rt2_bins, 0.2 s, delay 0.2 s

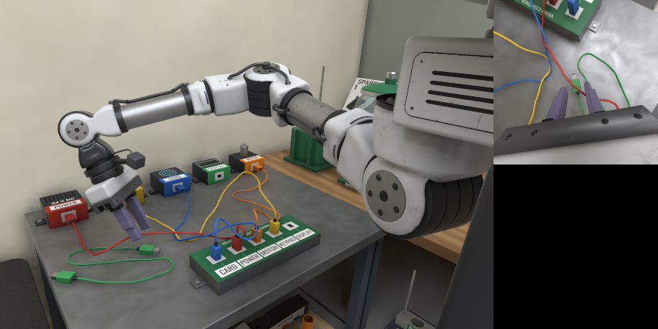R 673 190 906, -33 -29 -90, -68 74 1, 32. Base. Camera 75 409 1286, 72 -59 -36, -62 -78 3

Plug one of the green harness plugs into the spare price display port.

0 127 127 119 128 128 129 181 128 128 128
